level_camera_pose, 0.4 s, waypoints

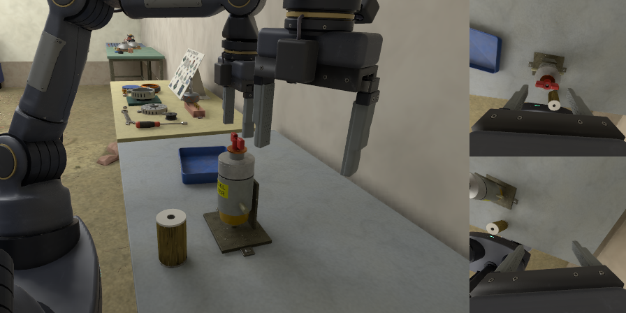R 80 127 332, 0 100 0, 76 0 -65, 98. L 13 184 599, -1 100 0, 42 0 -91, 78. Base. Camera 429, 1 39 92, 100 -4 0
R520532333500600500576500435098 L503546400499600500542500409078 B500500500

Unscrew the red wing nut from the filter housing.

R518536333500600500587500450098 L503555400500600500542500409078
